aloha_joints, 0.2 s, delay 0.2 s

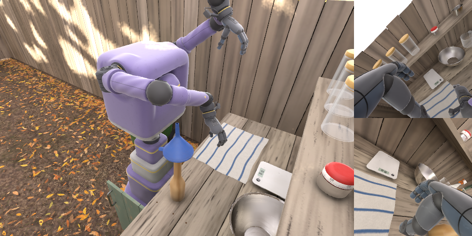R joints 101 9 -118 96 62 -81 121, 504 -57 1055, 0 -1 -100, 89 -46 0, 56, tips 16 4 105, 26 76 107, 7 76 107. L joints 129 14 -80 79 88 -99 64, 470 41 1460, 0 0 -100, -100 1 0, 83, tips 17 11 104, 26 -92 107, 7 -92 107. Torso joints 469. Camera 754 -744 1685, -47 67 -58, 82 58 0
[2.250, 0.244, -1.399, 1.375, 1.538, -1.736, 1.121, 1.00, 0.017, 0.011, 0.104, 0.026, -0.092, 0.107, 0.007, -0.092, 0.107, 1.770, 0.155, -2.055, 1.669, 1.091, -1.407, 2.120, 0.68, 0.016, 0.004, 0.105, 0.026, 0.076, 0.107, 0.007, 0.076, 0.107, 0.469]

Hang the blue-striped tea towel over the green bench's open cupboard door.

[2.243, 0.247, -1.399, 1.385, 1.534, -1.733, 1.128, 1.00, 0.017, 0.011, 0.104, 0.026, -0.092, 0.107, 0.007, -0.092, 0.107, 1.496, 0.087, -2.042, 1.431, 0.862, -1.318, 2.049, 0.67, 0.017, 0.004, 0.105, 0.026, 0.076, 0.107, 0.007, 0.076, 0.107, 0.472]
